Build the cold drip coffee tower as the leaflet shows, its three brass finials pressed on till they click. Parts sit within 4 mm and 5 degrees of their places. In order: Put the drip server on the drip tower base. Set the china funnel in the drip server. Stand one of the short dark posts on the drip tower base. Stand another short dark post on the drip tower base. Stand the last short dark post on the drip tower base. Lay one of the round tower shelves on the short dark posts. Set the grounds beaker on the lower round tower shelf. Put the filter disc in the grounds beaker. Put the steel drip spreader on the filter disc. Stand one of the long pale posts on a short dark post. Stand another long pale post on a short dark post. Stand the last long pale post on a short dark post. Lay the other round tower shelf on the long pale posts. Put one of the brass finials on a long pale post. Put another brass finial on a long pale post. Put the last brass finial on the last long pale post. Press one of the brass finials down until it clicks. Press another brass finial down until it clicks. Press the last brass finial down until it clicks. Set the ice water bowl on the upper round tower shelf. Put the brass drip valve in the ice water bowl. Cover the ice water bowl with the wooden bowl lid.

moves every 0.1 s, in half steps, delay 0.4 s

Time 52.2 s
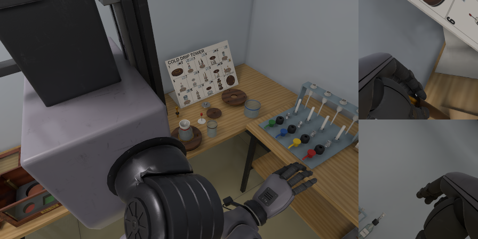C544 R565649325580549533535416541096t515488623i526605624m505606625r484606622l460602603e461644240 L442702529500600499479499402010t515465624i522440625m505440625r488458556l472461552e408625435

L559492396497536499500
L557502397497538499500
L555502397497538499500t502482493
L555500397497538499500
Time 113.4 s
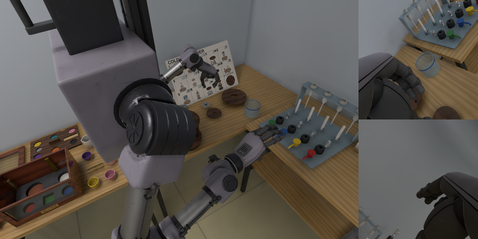C544 R558649364580549533535416541096t515488623i526605624m505606625r484606622l460602603e454644278 L524673490499600498401498489036t515479624i523428626m505428625r489460566l473463560e437649448

L497584562504478498500
L498582559504478498500
L498580559502478499500
L498566548502482499500
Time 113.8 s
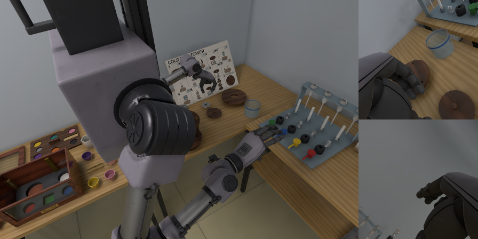C544 R558649364580549533535416541096t515488623i526605624m505606625r484606622l460602603e454644278 L523691503499600498404499473036t515479624i523428626m505428625r489460566l473463560e437649449

L498550538504486498500
L499528520
hold
hold
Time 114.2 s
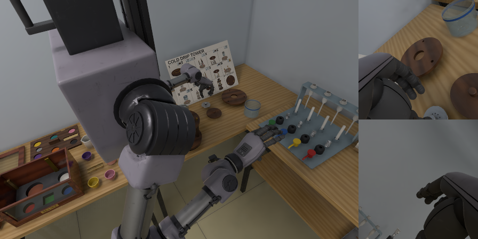C544 R558649364580549533535416541096t515488623i526605624m505606625r484606622l460602603e454644278 L523708516500600498409499458036t515479624i523428626m505428625r489460566l473463560e443647451

hold
L500522500501498502500t500496500i500504500m500503500
L500544500t500495500i499506500m500504500
L502554499t500495500m500504500
L502548499t500499500i500501500m500499500
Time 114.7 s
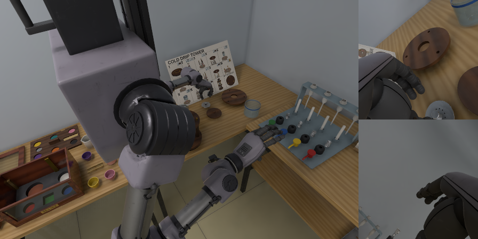C544 R558649364580549533535416541096t515488623i526605624m505606625r484606622l460602603e454644278 L523713520500600500411500454036t515479624i523428626m505428625r489460566l473463560e447646452

L500538500t500495499i500503499m500502500l500500499
L500528500t500499500i500501500m500501500l500499500
L500516500t500499500i500501500m500501500
Lt501493498i500504499m500503499r500500499l500500499
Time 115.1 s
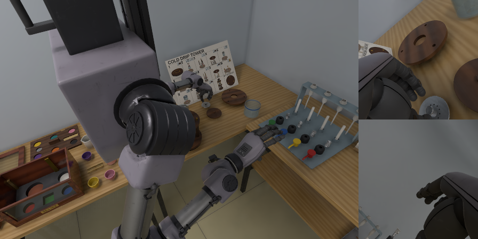C544 R558649364580549533535416541096t515488623i526605624m505606625r484606622l460602603e454644278 L523721520500600500411500453027t515475624i522433626m505432625r489460566l473463560e451645452

Lt500501500i500499500m500499500r500500501l500501500
Lt500496500i500502500m500502500r500500499l500500499
Lt499503501i500499501m500500501r500500501l500500501
Lt500498501i500504501m500504501
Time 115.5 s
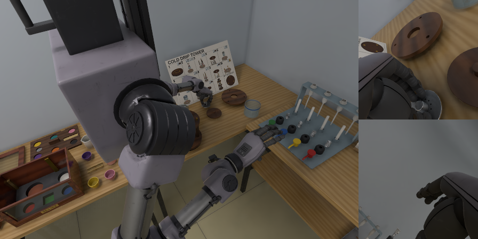C544 R558649364580549533535416541096t515488623i526605624m505606625r484606622l460602603e454644278 L523727520500600500412500453024t515473624i522435625m505432625r489460566l473462559e455644453

Lt500497500i500505500m500507500
Lt500496500i499507499m500505500
Lt500496500m500506500
Lt500496500m500504500
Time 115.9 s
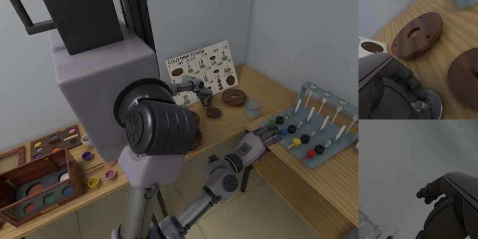C544 R558649364580549533535416541096t515488623i526605624m505606625r484606622l460602603e454644278 L523727520500600500412500453020t515470624i522436626m505434625r489460566l473462559e455644453

Lt500497499m500501499
Lt501492497i500504499m500502498r500500497l500500498
Lt501489496i500506498m500504497
Lr500500497l500500497
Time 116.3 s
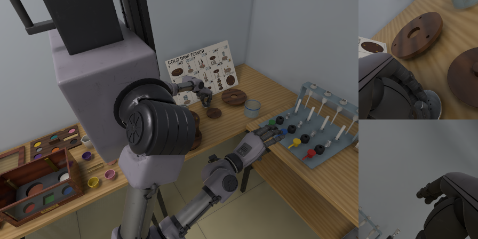C544 R558649364580549533535416541096t515488623i526605624m505606625r484606622l460602603e454644278 L523727520500600500412500453011t515467625i521442625m505441626r489460566l473462560e455644453

Lt501490497i499507498m500505498r500500497
Lt501490497r500500497l500500498
Lt501489497r500500497l500500498
Lm500505498r500500497l500500498
